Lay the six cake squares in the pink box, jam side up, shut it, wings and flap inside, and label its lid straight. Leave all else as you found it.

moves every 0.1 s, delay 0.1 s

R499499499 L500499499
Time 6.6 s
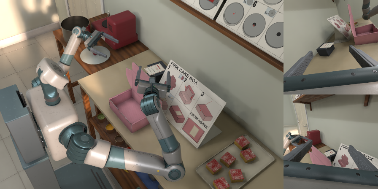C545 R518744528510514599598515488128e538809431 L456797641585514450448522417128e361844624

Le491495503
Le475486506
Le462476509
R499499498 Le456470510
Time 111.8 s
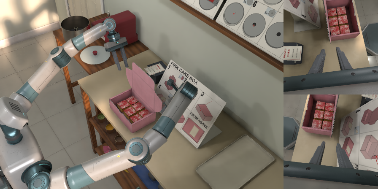C545 R535796508472588538582501558039e498768426 L476796592527588461419499442039e386770587

R487508514500501500491 L509508484501501500491
R483512520 L514512477
R482513522500501500496 L515512476500500500496
R483511521 L514512477500500500500
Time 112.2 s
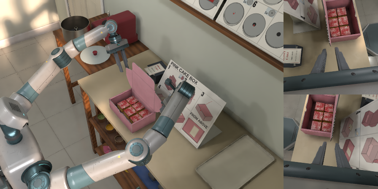C545 R532798512473588538582501557030e499770426 L479798588527588462418500443030e387772587

R485510518 L512510481
R490506512 L507506487
hold
L501500496
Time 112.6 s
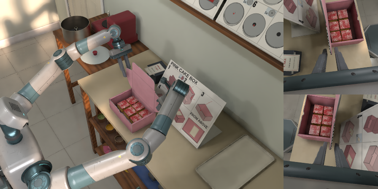C545 R528802518473588538583501556026e499772428 L483802582526589462418499443026e389774586

hold
hold
R499499499500500500474 L499499499500500500474
hold
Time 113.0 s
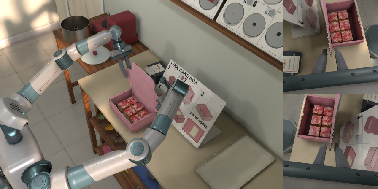C545 R527802519473588538583501556026e499772428 L484802581526588462418500443026e389774586

hold
hold
hold
hold
R497499498500505499500 L497499498500495500500
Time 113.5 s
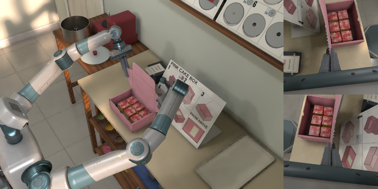C545 R527802519473588538582501557002e499772428 L484802581526588461418499443002e389774586

R495499497500510499500 L495499497500490500500e489508509
R492499496500516499500 L493499495500483500500
R491499496500520499500 L492499493500479499500
R490499496501523499500 L492499492500476499500
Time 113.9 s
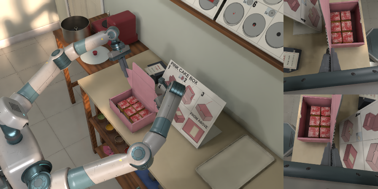C545 R526802518478588541589500546002e500773423 L482802580531589465426500433002e385776589

R489499496501525499500 L492499491500476499500
R488499496501525499500 L492499490500475499500
R488499497501525499500e500493476 L493499490500475499500
R488499497501525499500e499492480 L493499489500475499500
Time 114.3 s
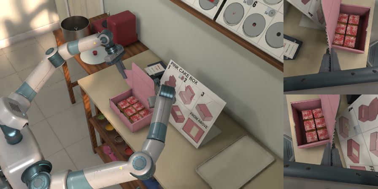C545 R523802517491588547598499521002e502772412 L480802578541588476447502415002e376777595

R488500498501525499500e498491483 L494500489500475498500
R488500498502525499500e498491486 L495500488500475498500
R487500499502525498500e497489490 L495500488501475497500
R487500500502525498500e496488494 L496500488501475497500
